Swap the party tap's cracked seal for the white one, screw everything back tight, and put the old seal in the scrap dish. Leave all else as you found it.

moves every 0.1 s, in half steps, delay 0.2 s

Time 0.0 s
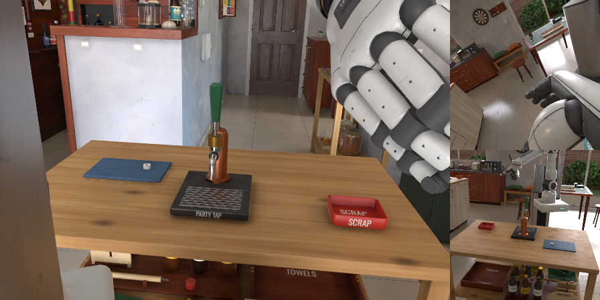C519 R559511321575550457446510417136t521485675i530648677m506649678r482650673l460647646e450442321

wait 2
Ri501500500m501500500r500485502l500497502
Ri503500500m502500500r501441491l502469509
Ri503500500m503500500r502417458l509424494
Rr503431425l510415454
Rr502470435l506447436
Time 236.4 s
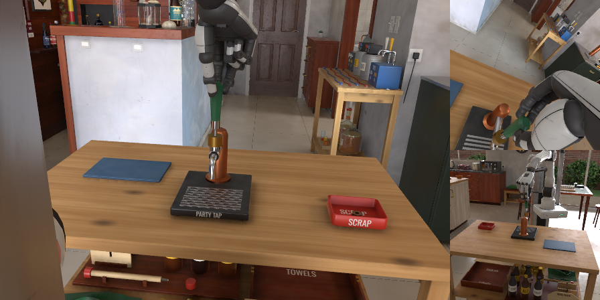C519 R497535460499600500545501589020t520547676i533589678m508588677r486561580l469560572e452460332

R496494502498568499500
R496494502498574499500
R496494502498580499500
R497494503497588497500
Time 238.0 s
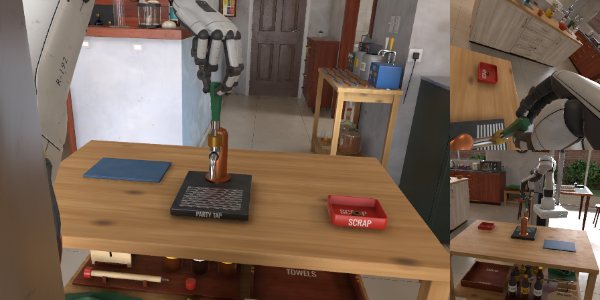C519 R496534461500600500575500434024t520545676i534591678m508590678r485561580l469560572e455480377

Rt501494500r501496505l500498504
R500498497500492500500t501496500i500501500m501502500r500497509l501497508
R500498497500468500500r500499508l500499505
R498496496500446500500r500500506l500500504
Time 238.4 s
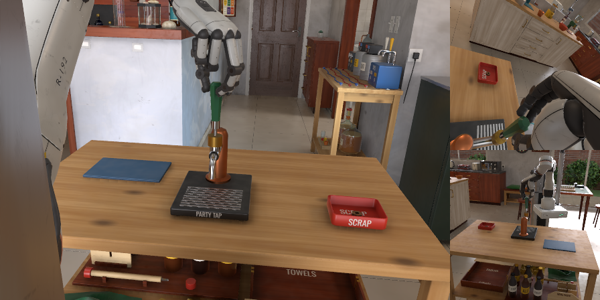C519 R496534461500600500576500434033t521540676i533595678m508594678r486559583l469558575e455480377

R498496496502436501500l500500502
R497496497503428500500r500500503l501500502
R497496497503422500500r500500503l501500502
R497496495503418500500l501500502
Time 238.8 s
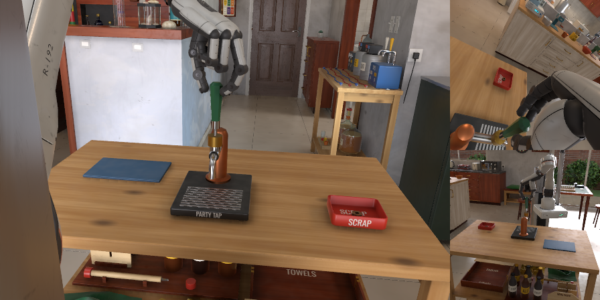C519 R496534461499600499593500464034t521539676i533595678m509594678r486557591l469557581e453472366

R500496494503412500500l500499502
R500496494504414501500
R498496496504416501500l500499501
R501496496504420501500
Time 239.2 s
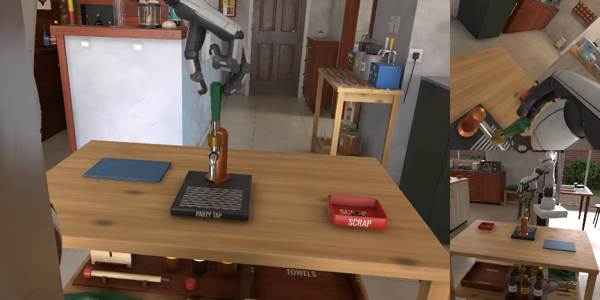C519 R496535460500600498597501526034t521539676i533595678m509594678r486557594l470556583e451463346

R501496496504430501500
R503496497504438501500l501500500
R503496497504442501500
R504496498504448501500
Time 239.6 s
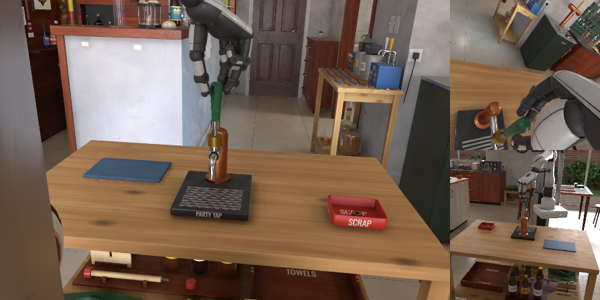C519 R496534460500600498566501576034t521539676i533595678m509594678r486557594l469556584e451460334

R503498497502450501500
R501498498502450501500
R501498498502448501500
R503498497502446501500
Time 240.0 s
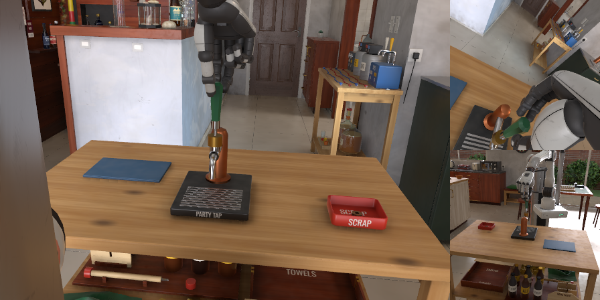C519 R496534460501600499529501596034t521539676i533595678m509594678r486557594l470556584e453460333

R503500500500444503500
R503500500500440503500
R501500498500434503500
R501500498500428503500
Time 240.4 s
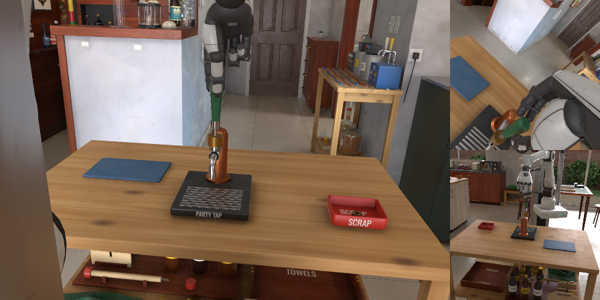C519 R497534460501600500489500599034t521539676i533595678m509594678r486557594l470556584e457461337

R502500501499420504500
R502500501497418503500
R500500500497418503500
R500500500497422503500t500504500i500496500m500496500
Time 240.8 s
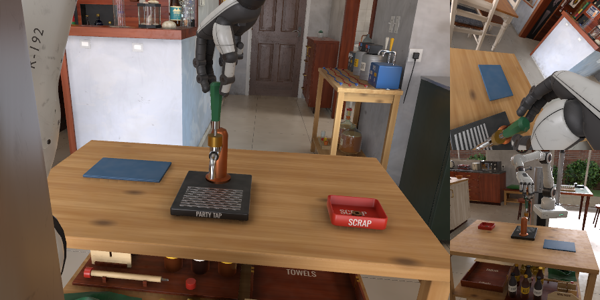C519 R497534460501600501439500579034t521539676i533595678m509594678r486557594l470556584e467466350

R500502500497428503500
R498502499497434503500t500504500i500495500m500496500
R497500500496458502500t500504500i500499500m500496500
R497500500496484502500i500501500m500501500
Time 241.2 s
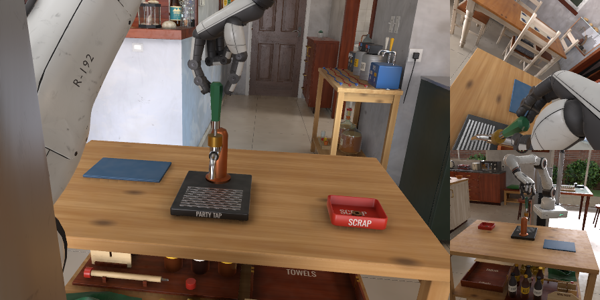C519 R497534461501600501405500531028t521542676i533592678m509591678r486557594l470556584e477478367

Rt500504500i500501500m500501500
Rt501507498i500495499m500496499r500500499l500500499
Rt502517494i499489497m499490496r500500496l500500497
Rt503527490i498485495m499486494l501500496
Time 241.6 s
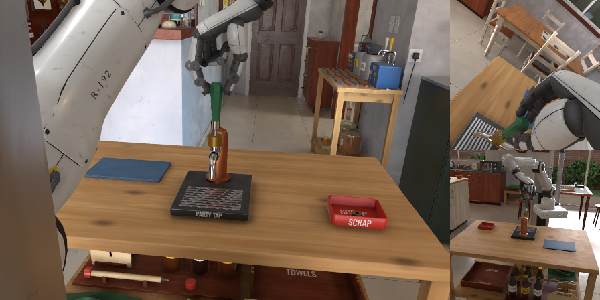C519 R497534461500600501401500513025t521545677i533592678m509591678r486557594l470556584e480485374

R498498496500510500500t503527490r500500496l501501496
R498496496500534500500i498486496m500489496r500500496l501501496
R498496493501556498500r500500496
R498496493501570498500r500501496l500501497
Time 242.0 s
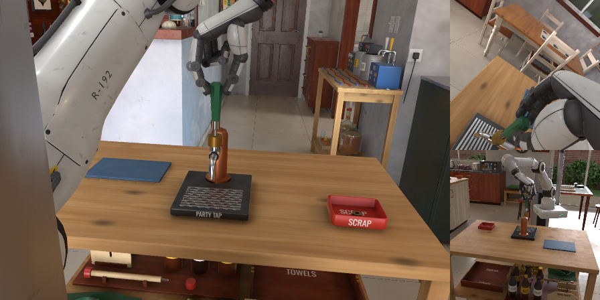C519 R497535461499600500401499516020t521547676i534589677m508587676r486557590l470556580e480484373

R497496495501578498500r500501496l500501497
R497496495501582498500
R495494493504582498500r499501496l500501497
R495494493504582498500
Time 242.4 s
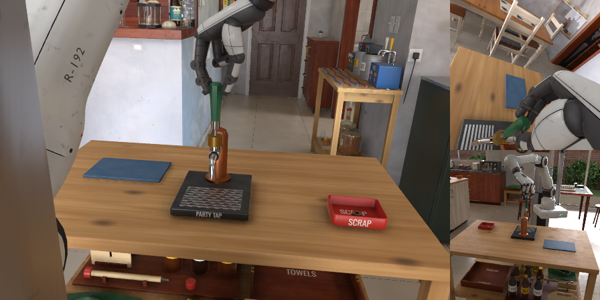C519 R497535460499600498421501561019t520547676i534589678m509587677r486558585l470558576e472472359

R494494495503576497500
R495494496501570496500t505526491r500502498l500501499
R495494496501564496500
R494494498503556497500
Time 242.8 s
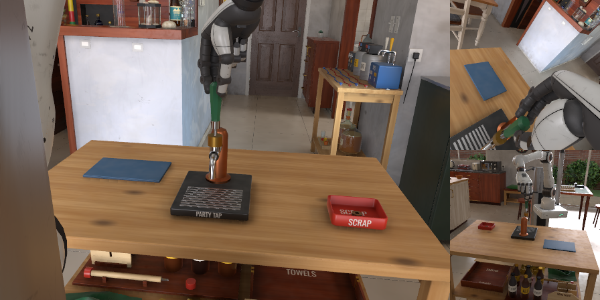C519 R497535460498600499469501595019t520547676i534589678m509587677r486559581l469559573e461463343

R494494498503554497500
R494494498500554497500
R494494498500552497500
R493494499500550497500
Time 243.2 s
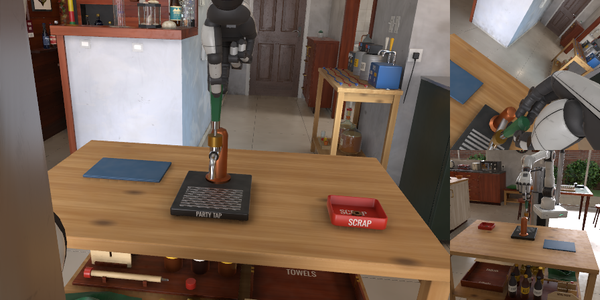C519 R497535460499600500514500599019t520547676i534589678m509587677r486560580l469559572e454460334

R493494499500552497500
R493494499498556499500
R494494500498558499500
R494494500498566499500
